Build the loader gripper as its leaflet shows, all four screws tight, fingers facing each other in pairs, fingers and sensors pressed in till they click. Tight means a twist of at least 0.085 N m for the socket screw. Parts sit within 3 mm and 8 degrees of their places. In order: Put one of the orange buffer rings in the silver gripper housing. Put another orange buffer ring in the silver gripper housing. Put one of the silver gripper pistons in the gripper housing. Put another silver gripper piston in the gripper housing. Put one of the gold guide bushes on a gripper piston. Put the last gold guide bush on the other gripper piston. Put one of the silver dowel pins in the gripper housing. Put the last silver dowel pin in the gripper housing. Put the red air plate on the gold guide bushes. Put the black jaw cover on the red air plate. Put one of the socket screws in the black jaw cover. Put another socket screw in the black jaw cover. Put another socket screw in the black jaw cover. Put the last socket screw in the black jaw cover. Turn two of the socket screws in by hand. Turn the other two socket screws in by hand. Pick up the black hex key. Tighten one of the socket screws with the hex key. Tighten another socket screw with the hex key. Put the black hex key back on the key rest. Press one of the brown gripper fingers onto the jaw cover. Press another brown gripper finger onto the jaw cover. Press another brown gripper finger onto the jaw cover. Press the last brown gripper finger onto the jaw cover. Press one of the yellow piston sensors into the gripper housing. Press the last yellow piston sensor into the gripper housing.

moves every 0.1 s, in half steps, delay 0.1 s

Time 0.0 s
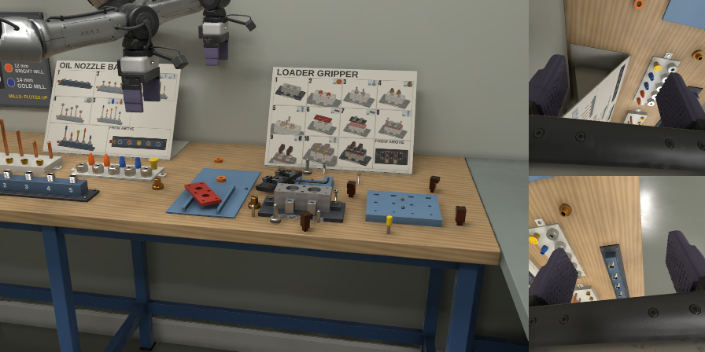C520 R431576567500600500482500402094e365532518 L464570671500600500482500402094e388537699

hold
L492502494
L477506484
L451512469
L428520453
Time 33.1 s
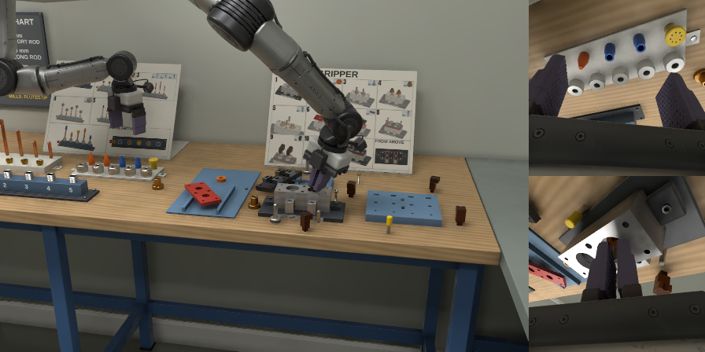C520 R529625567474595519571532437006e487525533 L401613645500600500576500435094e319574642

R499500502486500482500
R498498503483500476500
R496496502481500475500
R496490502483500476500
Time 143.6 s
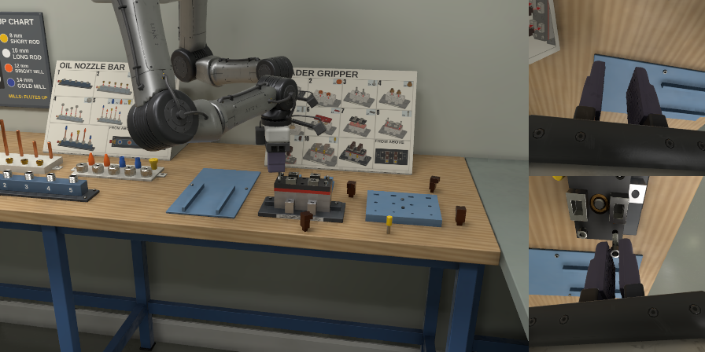C520 R505615567500600500507500400009e452568504 L505613622500600500481500402026e445571678

R502510501
R500508500
R498508499
R500510500
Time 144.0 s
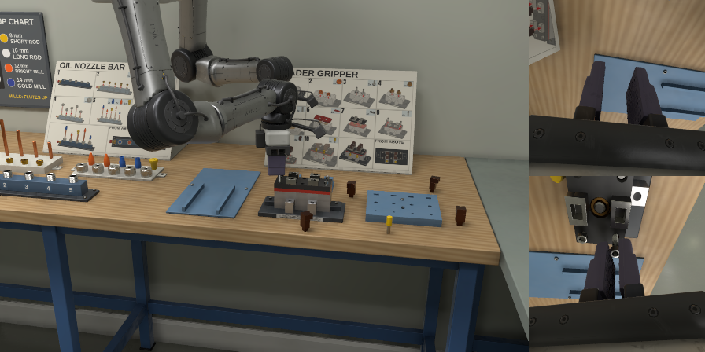C520 R505617567500600500507500400009e452568505 L505613622500600500481500402026e445571678

R500512500
R500512500
R500510500
R500510500
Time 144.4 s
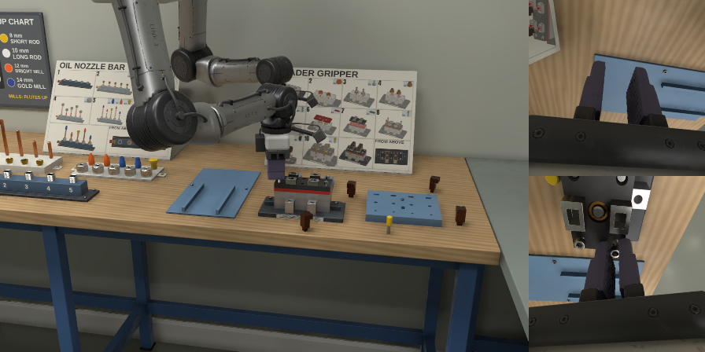C520 R505620567500600500507500400009e452568505 L505613622500600500481500402026e445571678

R501512498
R501510498
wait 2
R500500500
hold
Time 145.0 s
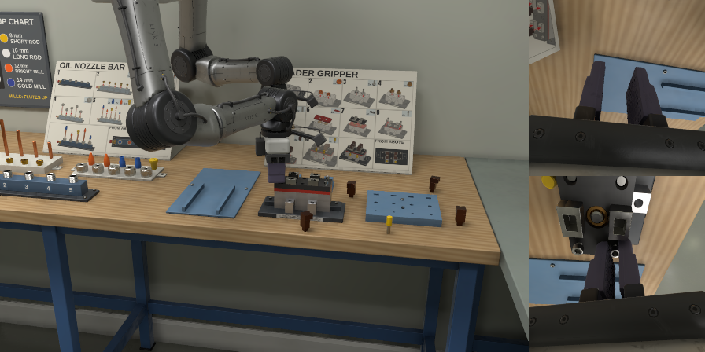C520 R505622567500600500507500400009e452568506 L505613622500600500481500402026e445571678

hold
hold
R500500500500500500510
R500500500500500500509
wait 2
R500496500
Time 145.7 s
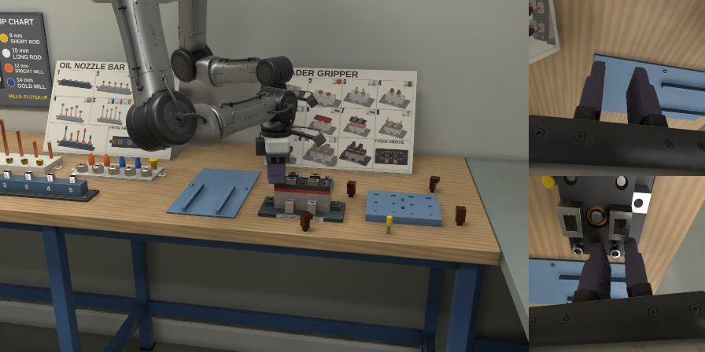C520 R505622567500600500507500400018e452569506 L505613622500600500481500402026e445571678

R500484500500496500500
R503476500500486500500
R505480497500466500500
R508486493500446500536
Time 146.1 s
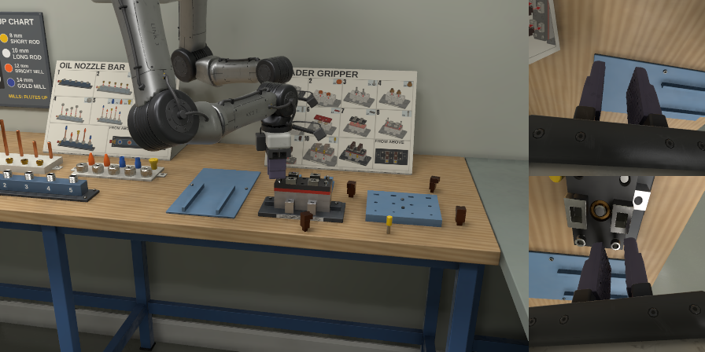C520 R506618567500600500516500401018e453568505 L505613622500600500481500402026e445571678

R512492491500434500500
R515496491500428500500
R515498491500426500500
R513500490500426500500
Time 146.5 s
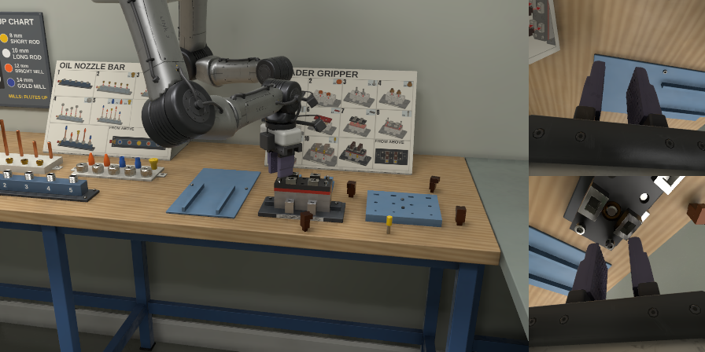C520 R508617565501600500562500422030e461564499 L505613622500600500481500402026e445571678

R513504490500426500500
R512508491500430500500
R509510495500440500500
R507516495500454500500
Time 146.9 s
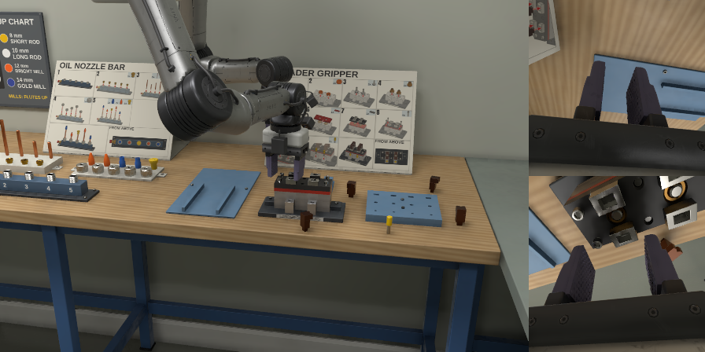C520 R511618563501600500594499465054e469558494 L505613622500600500481500402026e445571678

R504522498500476500500
R500522500500492500500
hold
R499504502
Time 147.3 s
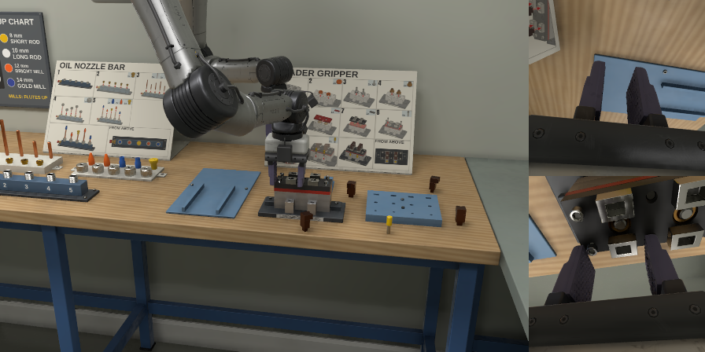C520 R511622563501600500598499481054e471557494 L505613622500600500481500402026e445571678

hold
R500500500
R503500500
R510500497
R516498505
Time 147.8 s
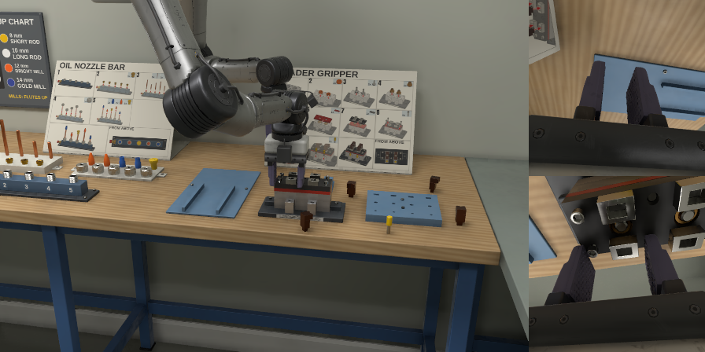C520 R511622563501600500598499481054e471557494 L505613622500600500481500402026e445571678

R517498526
R520498546
R521498557
R521498557
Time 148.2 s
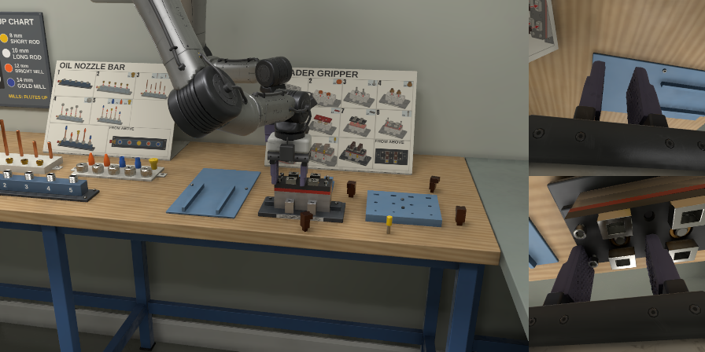C520 R513623567500600500598500481056e474558499 L504614622500600500481500402026e445571678

R521498557
R517498549
R505498529e512500520
R491498488
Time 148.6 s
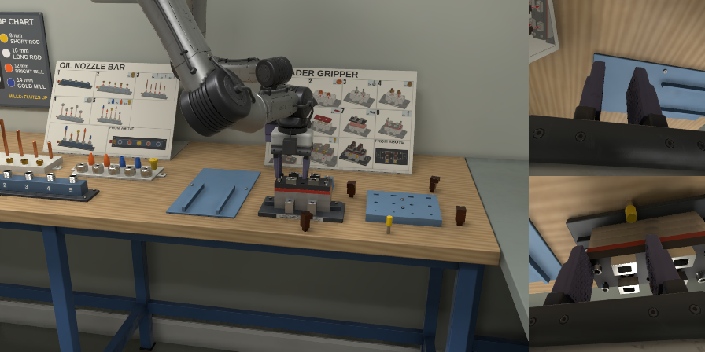C520 R515623578500600499598500481055e477560508 L504614622500600500481500402026e445571678

R480498418
R477500387
R494500427
R513500490502500501500
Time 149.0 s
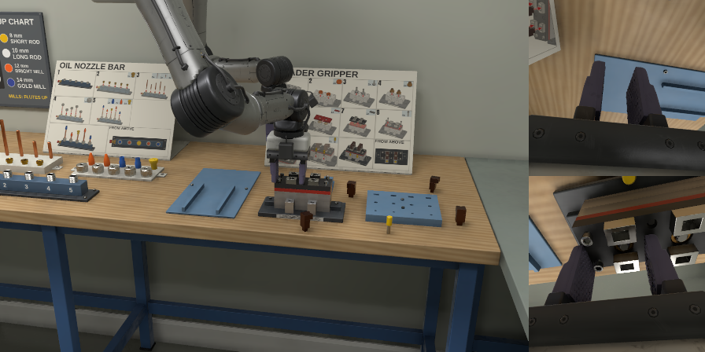C520 R512622565501600500598499481054e473557496 L505613622500600500481500402026e445571678

R518500532
R520498549
R522498556
R523498559
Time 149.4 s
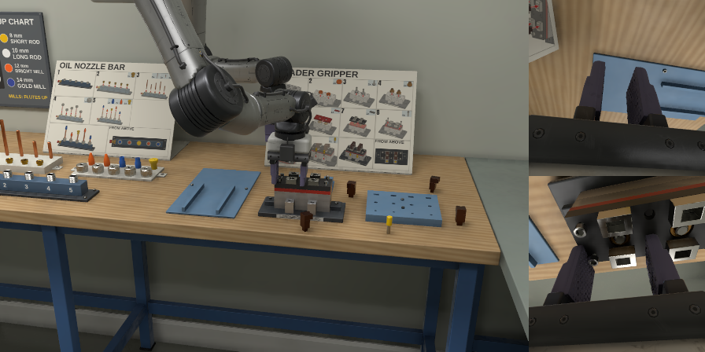C520 R513622567499600500598501481055e474557498 L504614622500600500481500402026e445571678

R521498560
R517498552
R505498532
R493498489
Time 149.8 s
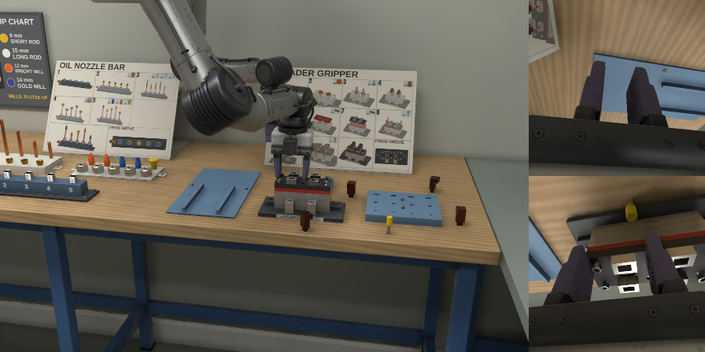C520 R515623578499600500598501481055e478560508 L505614622500600500481500402026e445571678

R479500420
R478500389
R496500428
R515500491
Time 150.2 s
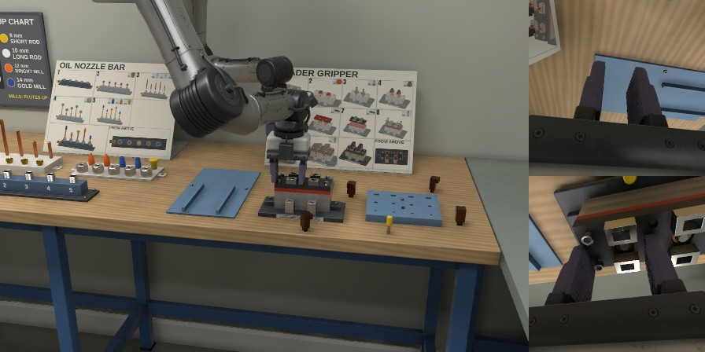C520 R512622565500600500598500481054e472557496 L505613622500600500481500402026e445571678

R518500532
R520498549
R522498556
R523498561
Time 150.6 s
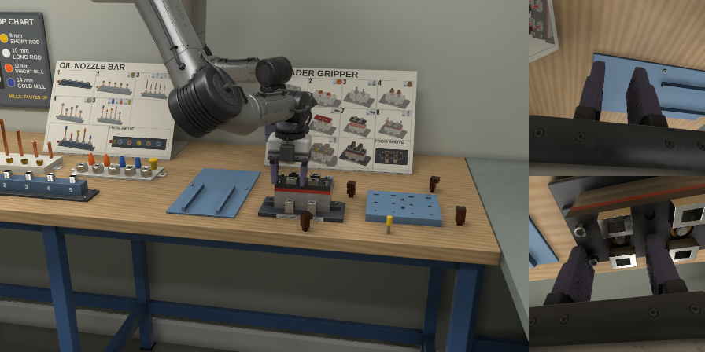C520 R513622567499600500598501481056e474558498 L504614622500600500481500402026e445571678

R523498561
R519498556
R506498538
R493498492
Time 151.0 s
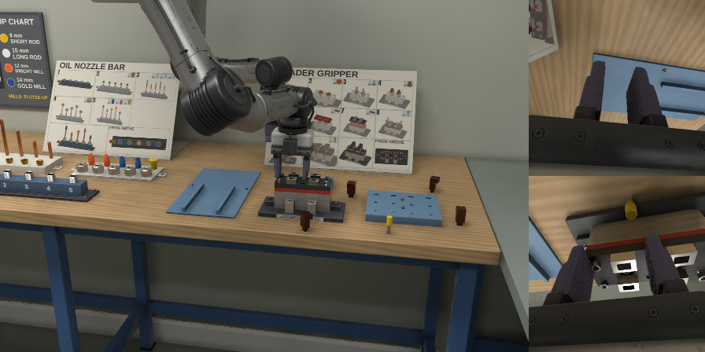C520 R515622578499600500598501481055e477560508 L504614622500600500481500402026e445571678

R479498420
R478500389e468474406
R496502428
R515500491
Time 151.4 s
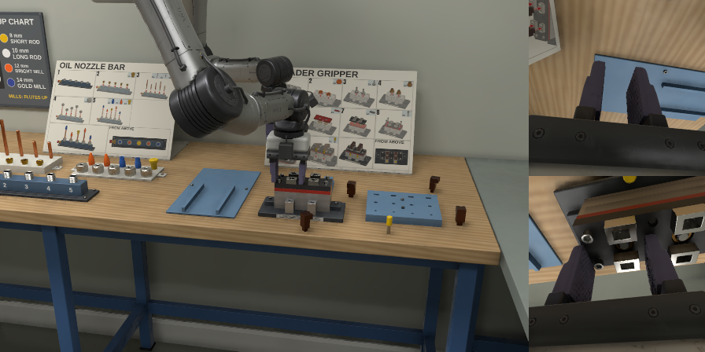C520 R512622565500600500598500481054e473557496 L505613622500600500481500402026e445571678

R518500532
R520498549
R521498557
R522498563
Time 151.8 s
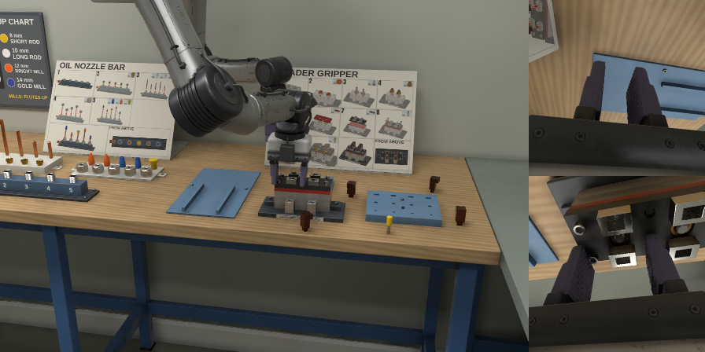C520 R513622567499600500598501481055e474557498 L504614622500600500481500402026e445571678

R523498561
R518498555
R505498532
R498498516
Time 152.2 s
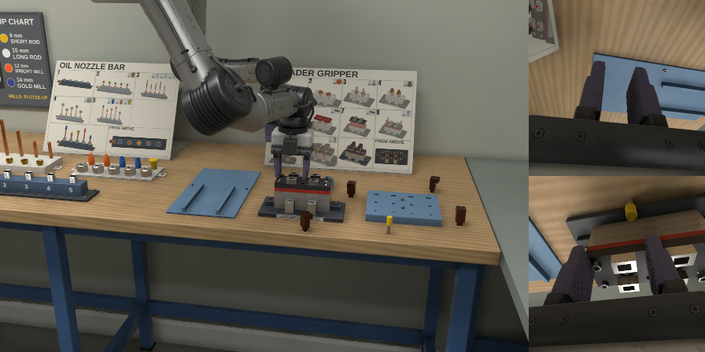C520 R515622578499600500598501481055e478560507 L504614622500600500481500402026e445571678

hold
R495500503
R498500503
hold
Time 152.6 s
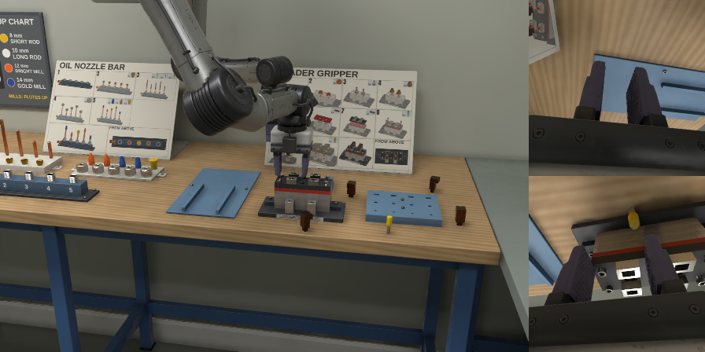C520 R514622580500600500598500481054e477560508 L505613622500600500481500402026e445571678

R496500476
R485500416
R482502387
R497502426
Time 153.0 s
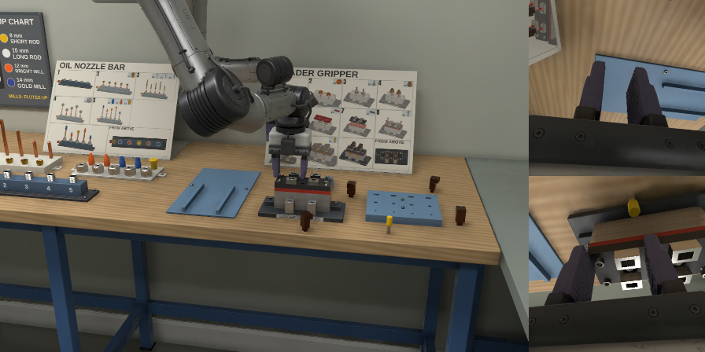C520 R513622572500600500598500481054e475559501 L505613623500600500481500402026e445571678

R513500493500500500500
R517500534
R520498549
R522498556
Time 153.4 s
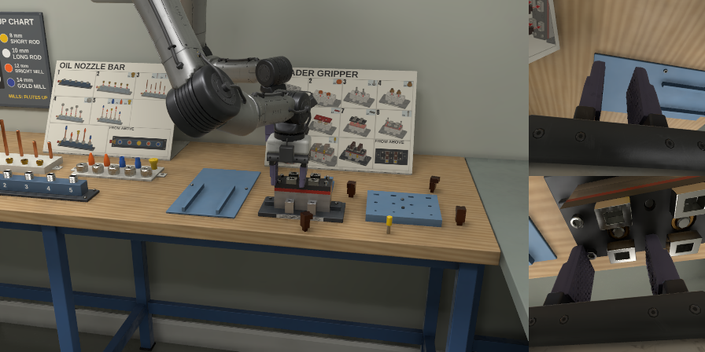C520 R512622565499600500598501481055e473557496 L504613622500600500481500402026e445571678

R523498561
R521498560
R519498556
R505498532
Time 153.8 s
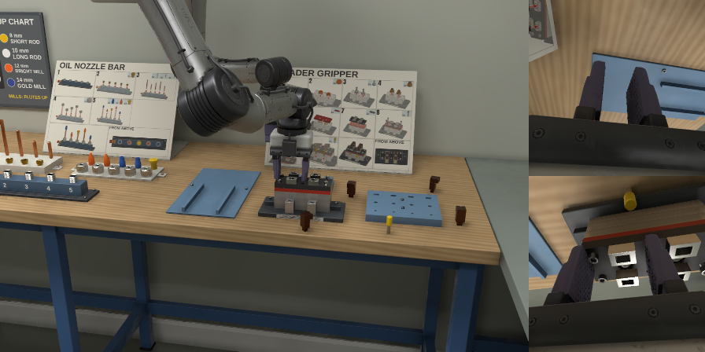C520 R514622576499600499598501481055e477560506 L504614622500600500481500402026e445571678

R496498512
hold
hold
hold
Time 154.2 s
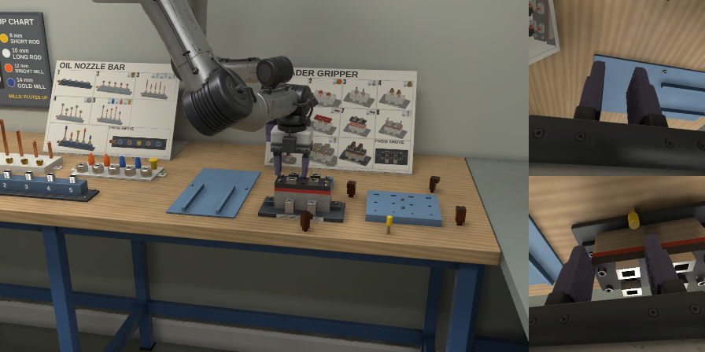C520 R515622580500600500598500481054e477560509 L505613622500600500481500402026e445571678

hold
R500484500
R506468499e515488491
R539462490
